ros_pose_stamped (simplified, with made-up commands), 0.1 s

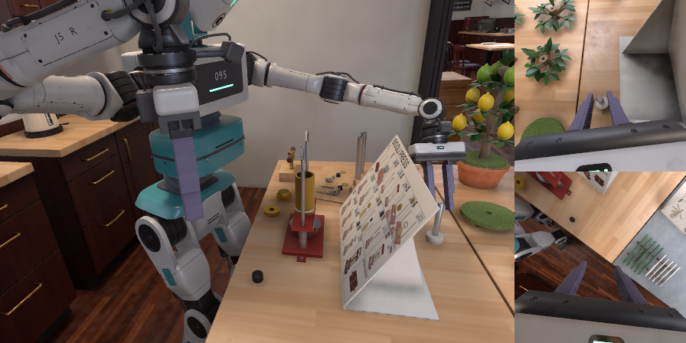R 400 -395 350, 0 0 -100, 77 -64 0, 68. L 697 194 114, 26 -43 -86, -86 -51 0, 32. Base. Camera 720 -680 571, -52 75 -41, 83 55 -6
right_pose: {position: {x: 0.4000, y: -0.3946, z: 0.3501}, orientation: {x: 0.906, y: 0.424, z: 0.002, w: 0.002}}
right_gripper: {position: 0.0675}
left_pose: {position: {x: 0.6973, y: 0.1938, z: 0.1142}, orientation: {x: 0.840, y: -0.476, z: 0.226, w: 0.129}}
left_gripper: {position: 0.0323}
base: {forward: 0.0000, left: 0.0000, turn_left: 0.000}

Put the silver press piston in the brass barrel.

right_pose: {position: {x: 0.4000, y: -0.3946, z: 0.3504}, orientation: {x: 0.905, y: 0.425, z: 0.002, w: 0.002}}
left_pose: {position: {x: 0.6980, y: 0.1946, z: 0.1142}, orientation: {x: 0.840, y: -0.476, z: 0.226, w: 0.129}}
left_gripper: {position: 0.0003}
base: {forward: 0.0000, left: 0.0001, turn_left: 0.000}
